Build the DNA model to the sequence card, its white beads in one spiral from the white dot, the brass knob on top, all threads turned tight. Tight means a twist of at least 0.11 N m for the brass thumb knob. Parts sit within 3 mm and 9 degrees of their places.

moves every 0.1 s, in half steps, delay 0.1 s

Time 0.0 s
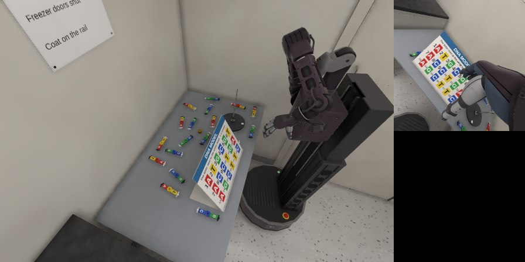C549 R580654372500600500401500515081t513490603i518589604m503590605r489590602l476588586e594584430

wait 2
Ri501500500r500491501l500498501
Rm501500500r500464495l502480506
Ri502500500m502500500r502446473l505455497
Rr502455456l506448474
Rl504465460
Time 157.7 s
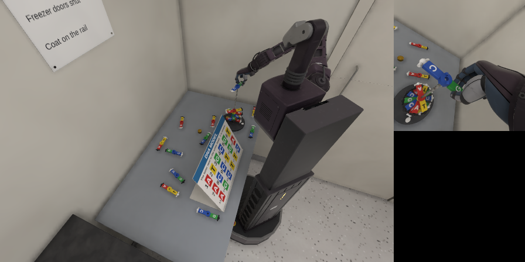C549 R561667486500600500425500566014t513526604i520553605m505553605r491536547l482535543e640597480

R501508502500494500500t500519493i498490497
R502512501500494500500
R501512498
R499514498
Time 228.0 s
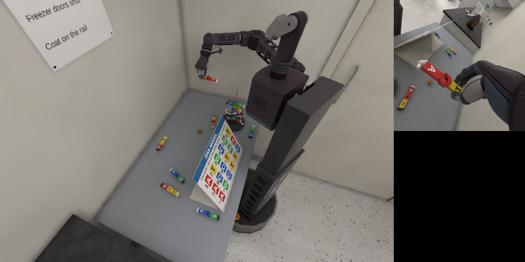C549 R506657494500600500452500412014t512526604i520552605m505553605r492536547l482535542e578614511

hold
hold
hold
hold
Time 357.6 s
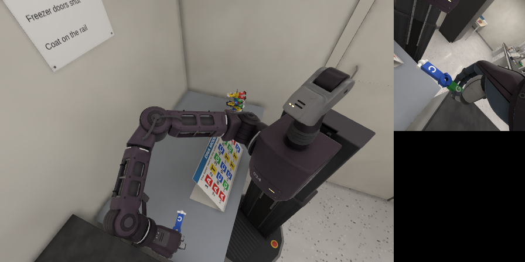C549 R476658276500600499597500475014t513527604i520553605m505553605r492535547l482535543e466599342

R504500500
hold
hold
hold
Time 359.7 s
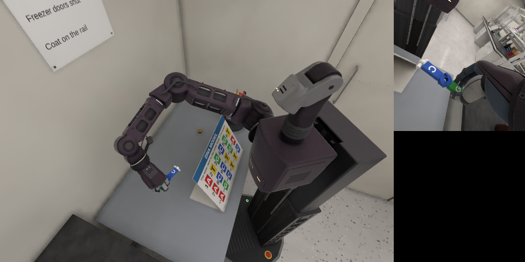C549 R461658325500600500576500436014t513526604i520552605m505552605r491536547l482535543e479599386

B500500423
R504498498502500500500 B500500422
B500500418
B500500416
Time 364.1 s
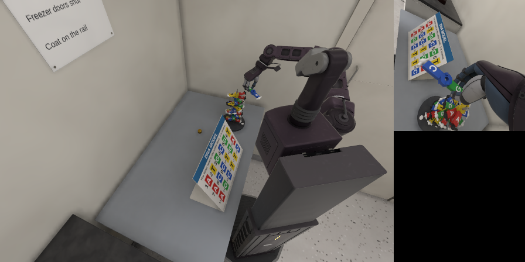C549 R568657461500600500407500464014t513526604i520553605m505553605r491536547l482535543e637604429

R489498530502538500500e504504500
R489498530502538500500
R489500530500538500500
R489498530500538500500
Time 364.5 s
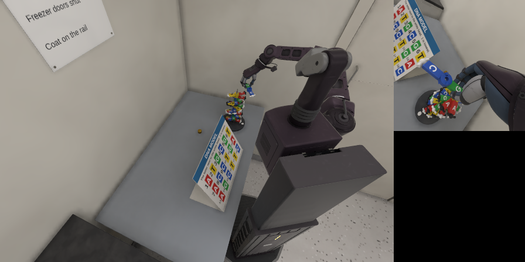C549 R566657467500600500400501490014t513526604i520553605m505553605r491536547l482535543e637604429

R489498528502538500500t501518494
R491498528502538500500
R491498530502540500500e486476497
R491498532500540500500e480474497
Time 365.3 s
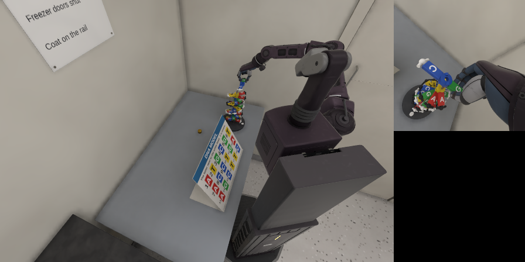C549 R562657480500600500410500543014t513526604i520553605m505553605r491536547l482535543e631597428

R489514530500538500500e476500505
R491526528500538500500e472504507
R493542518500526500500e482518509
R496550506e494528510
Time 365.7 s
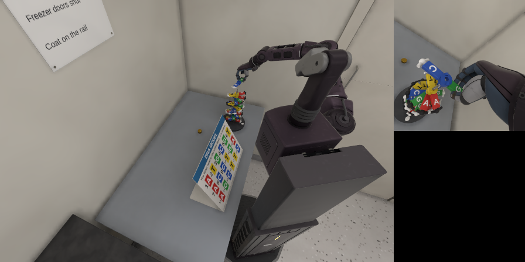C549 R561661486500600500423500564014t513526604i520553605m505553605r491536547l482535543e626597429

R498536498e500524508
Re502510502
hold
hold
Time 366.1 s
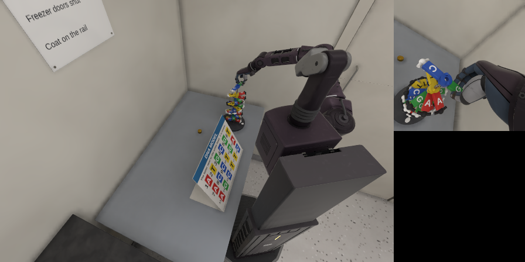C549 R561667487500600500425500566014t513526604i520553605m505553605r491536547l482535543e626601431

hold
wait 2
R500498500
hold
hold
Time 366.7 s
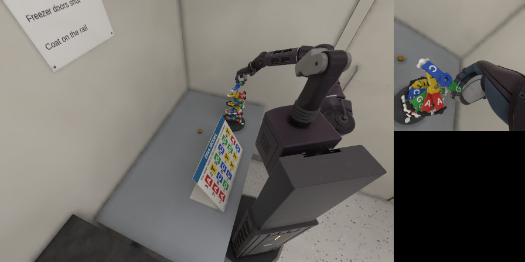C549 R561667487500600500425500566014t513526604i520553605m505553605r491536547l482535543e626601431

hold
R498504496
R498508496t500519493e504510502
R498512496e506516504
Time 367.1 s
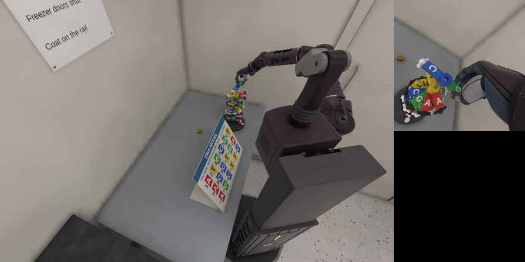C549 R561668487500600500425500566014t513526604i520553605m505553605r491536547l482535543e626601431

R498512498e506518504
R498514498
R498516496
R498516496
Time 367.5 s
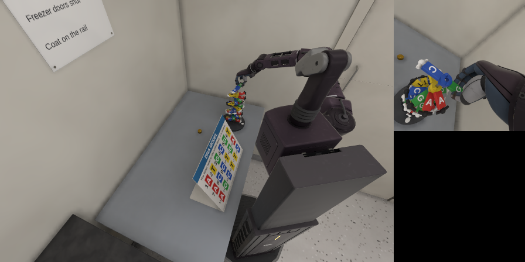C549 R561671487500600500425500566014t512526604i520552605m505553605r491536547l482535543e627605431

R498518498
R498520498
R498518498
R498512498
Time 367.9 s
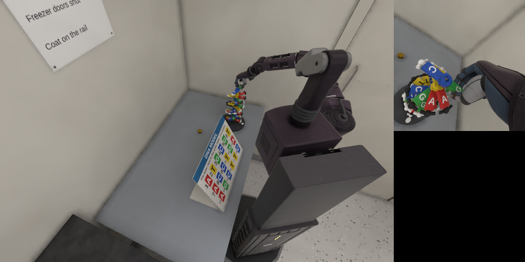C549 R561674487500600500425500566014t512526604i520552605m505553605r491536547l482535543e626606432

hold
hold
hold
R498502496502502500500
R498508496502506500500t502518494i498491498m500491496
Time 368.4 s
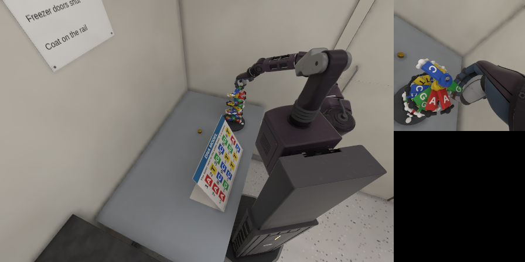C549 R561676487500600500425500566014t512526604i520552605m505553605r491536547l482535543e626607432

R498512496e500508502
R498512498e506518502
R500508498
hold
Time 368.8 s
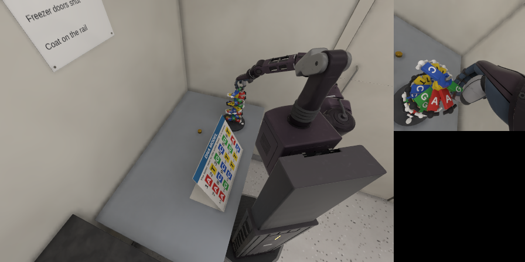C549 R561678487500600501426499568014t512526604i519552605m505553605r491536547l482535543e626608432

hold
Rt502514495i499493498m500493497
Rt501505499i500498499m500498499
Rt500499500i500501500m500501500
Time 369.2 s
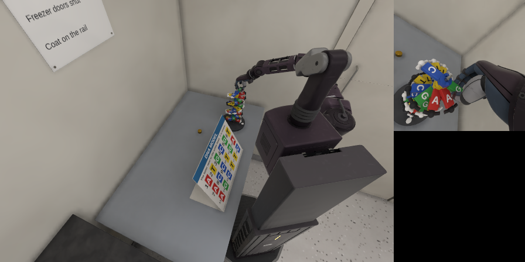C549 R561678487500600501426499568014t512526604i519552605m505553605r491536547l482535543e626609432

Rt500497500i500503500m500503500
Rt500495500i500505500m500505500
Rt500492500i500509500m500509500r500500503l501498502
Ri500507500m500506500r500499503l500499502
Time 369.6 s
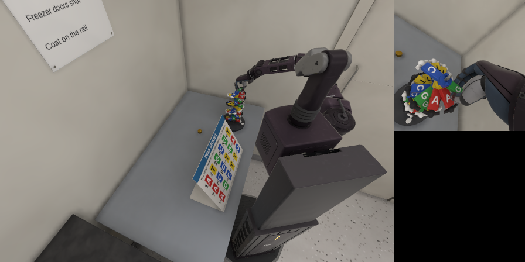C549 R561678487500600501426499568020t513523604i519555605m505556605r491536547l482535543e626609432

Rt500496500i500504500r500498506l500498505
Rr500499504l500499503
Rr500500503
R498496498r500500502l501499502
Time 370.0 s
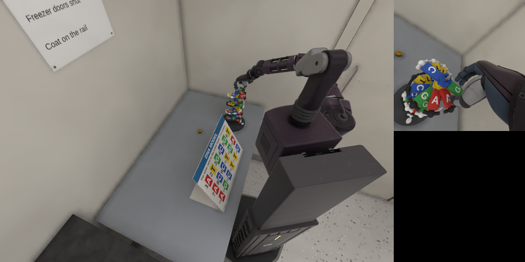C549 R561678487500600501426499568033t512517604i519562605m505562605r491534552l482533547e626609432

R498476498
R502452502r500500502l501500501
R517434519l500500501
R537428534500498498500r500500501
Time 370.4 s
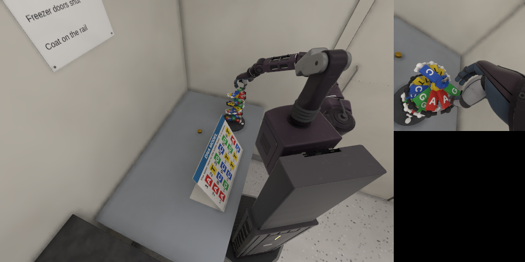C549 R561674487500600501426499568033t512517604i519562605m505562605r491534554l482532549e627607432

R547440532498488498500l500500501
R547458518498476500500
R538476496500466500500
R529486479502462500500
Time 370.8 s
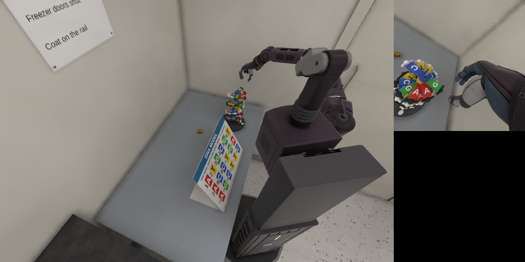C549 R570662493501600500421500562033t512517604i519562605m505562605r491534555l482532550e632608431

R519494471500462500500
R515496469500464500500e522512495
R515498469500464500500e520512495
R516500467500464500500e518508495
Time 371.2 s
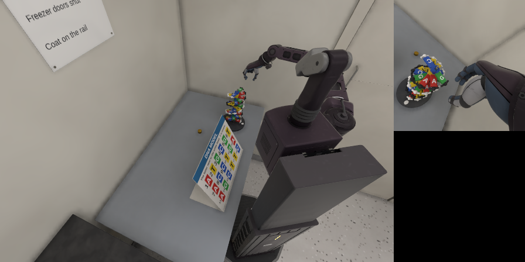C549 R575661488500600501408500540033t512517604i519562605m505562605r491534555l482532550e638611430

R513500471498468500500e512510497
R509498478498476500500
R503498486500486500500
hold
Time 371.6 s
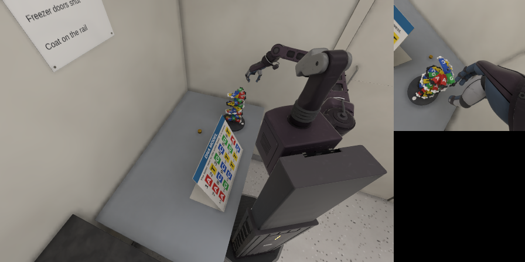C549 R578660483500600500402500519033t512517604i519562605m505562605r491534555l482532550e641613429

R498500496
hold
hold
B501500502
R498498498 B502498508
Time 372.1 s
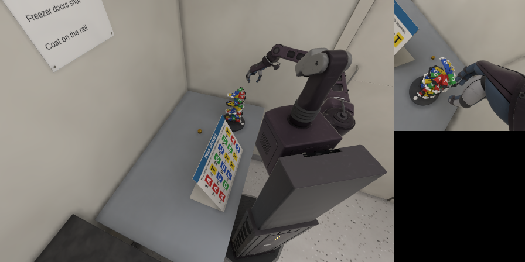C549 R578661483500600501401500517033t512517604i519562605m505562605r491534555l482532550e641613429

B505496517
B508494528
B511492537
B513490545
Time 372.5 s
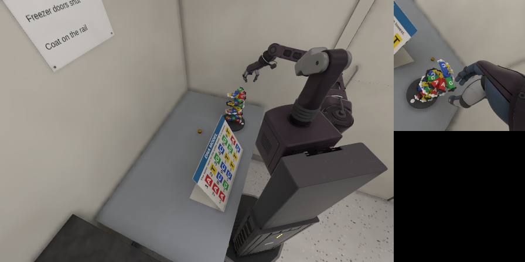C549 R572660484500600501401500512033t512517604i519562605m505562605r491534555l482532550e638613434

B515489553
B518488561
B519487566
B521485571
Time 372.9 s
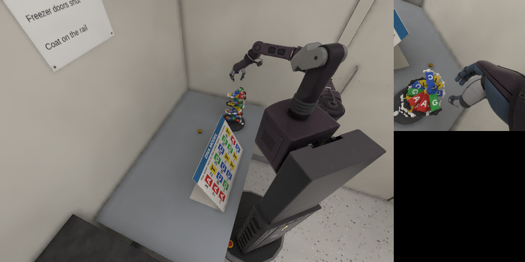C549 R552660489500600501400500497033t512517604i519562605m505562605r491534555l482532550e625613450

B522485576
B523484579
B524484581
B524484582
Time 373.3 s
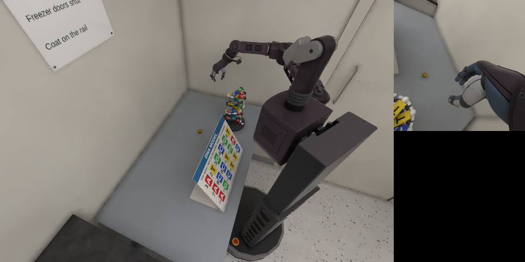C549 R523661491500600500403500474033t512517604i519562605m505562605r491534555l482532550e603613468

B524484582
B523484580
B523484577
B522485574
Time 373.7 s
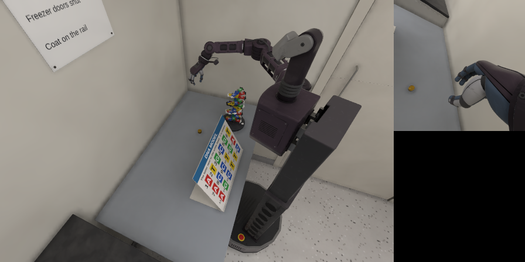C549 R491661484500600500412500452033t512517604i519562605m505562605r491534555l482532550e574613482

B520486567
B518488562
B516489556
B513490548
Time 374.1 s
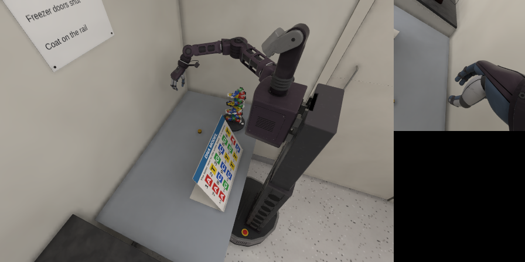C549 R466661473500600500424500435033t512517604i519562605m505562605r491534555l482532550e548613488

B511491540
B509493531
B506496521
B503498512
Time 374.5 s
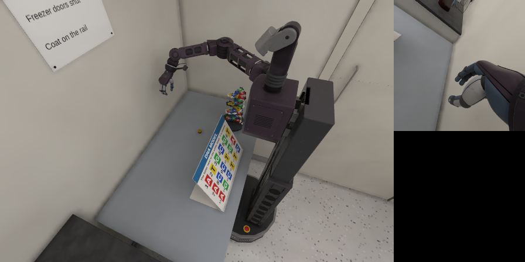C549 R452661464500600500433500426033t512517604i519562605m505562605r491534555l482532550e532613489

hold
hold
hold
hold
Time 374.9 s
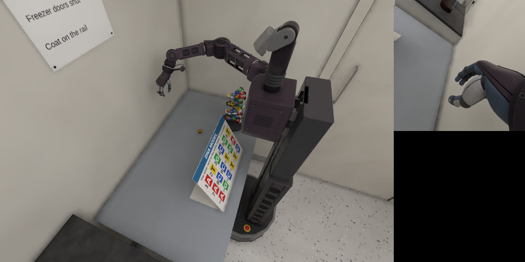C549 R450660462499600500435500424033t512517604i519562605m505562605r491534555l482532550e529613489

hold
hold
hold
R514510497500492500500
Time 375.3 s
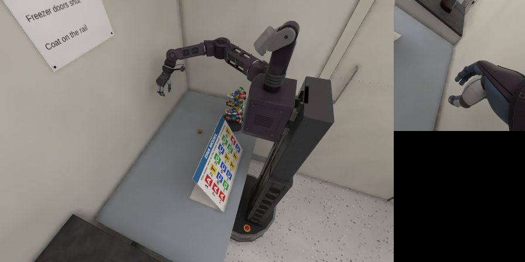C549 R450661462500600500435500424033t512517604i519562605m505562605r491534555l482532550e529613489

R528526496500482500500
R541542496500470500500
R550552496500464500500
R556556494500460500500
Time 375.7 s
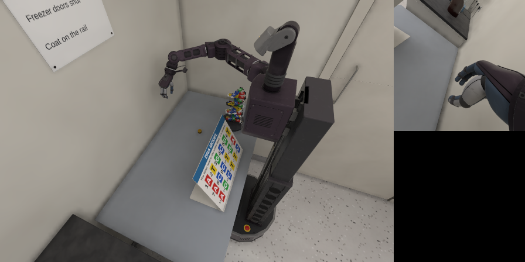C549 R455665462499600500443500418033t512517604i519562605m505562605r491534555l482532550e531616491

R558558494500460500500
R557558496500460500500e516526512
R556558494502458499500e515528508
R556558494502458499500e510528506
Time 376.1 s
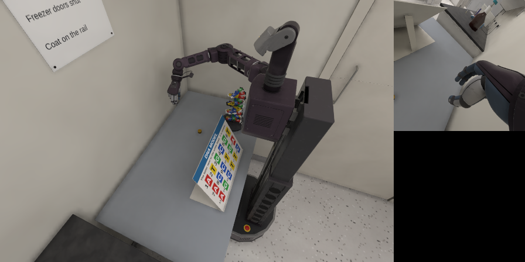C549 R466677461499600500468500405033t512517604i519562605m505562605r491534555l482532550e535623494

R554558495500460500500
R553560496500460500500
R550558496500460500500
R550558496501458497500
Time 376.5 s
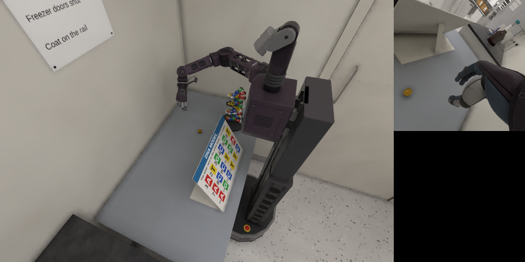C549 R476689461499600500496500400033t512517604i519562605m505562605r491534555l482532550e538629495

R547558495502460499500
R544558497500460500500e494518494
R541558496500460500500e489508492
R539558497500460500500e485508490
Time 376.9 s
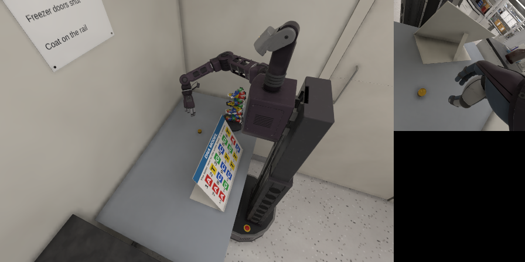C549 R486701461499600500525500403033t512517604i519562605m505562605r491534555l482532550e538635494

R538562495502460499500e483512486
R538570498502460499500e482524483
R535580497502464499500e485536481
R524578498500476500500e487542480
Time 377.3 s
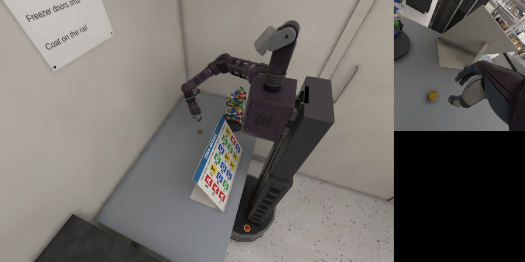C549 R493714460500600500551500414033t512517604i519562605m505562605r491534555l482532550e534638491

R512566498
R504540498
R501514497
hold
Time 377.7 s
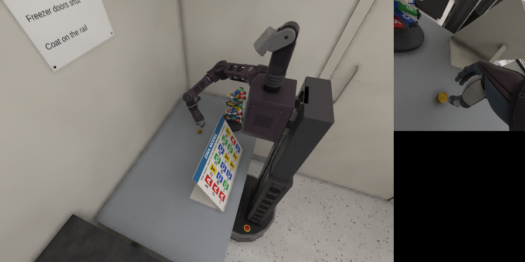C549 R497727461500600500560500420033t512517604i519562605m505562605r491534555l482532550e532645488

hold
hold
R495514498t500494500i500506500m500506500
R490532499500498500500
R492546498t500495500
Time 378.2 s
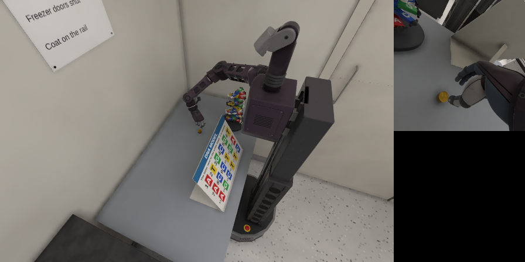C549 R496728461500600500559500419034t512516604i519563605m505562605r491534555l482532550e532646487

R495548498
R499546498
R501544497
R501540497
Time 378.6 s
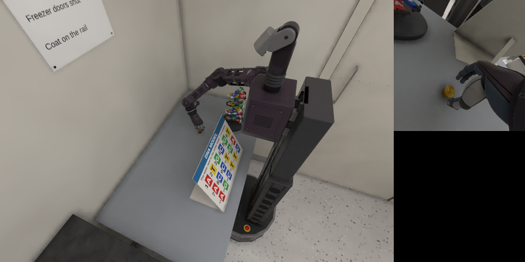C549 R495738461500600500560500420044t512511604i519568605m505567605r491534555l482532550e529653482

R501534497
R501520497
hold
hold
